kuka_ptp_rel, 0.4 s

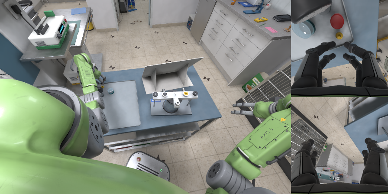R joints 20 -26 87 75 125 142 14, 493 -349 281, 41 -15 -90, 3 99 -15, 126, tips 18 -74 147, 18 74 147, -18 74 147, -18 -74 147. L joints 47 31 19 52 152 112 14, 505 603 66, 21 2 -98, -11 99 0, 20, tips 18 18 146, 18 -18 146, -18 -18 146, -18 18 146. Torso joints 778. Base. Head 23 57. Camera 97 29 761, 50 21 -84, 39 -92 0

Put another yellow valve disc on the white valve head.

L: PTP_REL {A1 -0.18, A2 -0.45, A3 0.26, A4 0.36, A5 -0.13, A6 0.21, A7 0.09}
L: GRIP(19.9)
